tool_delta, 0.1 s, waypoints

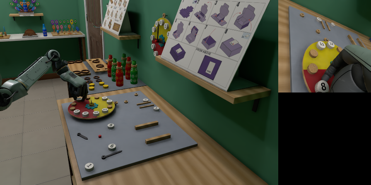R -327 552 1120, 0 100 0, 97 0 -25, 14, tips 20 33 148, 20 78 149, 8 54 76, -14 51 67. Base. Camera 610, 1 42 91, 100 -2 0

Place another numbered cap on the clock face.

R500499502499499501486t501511497i501489497m500500500r500500501
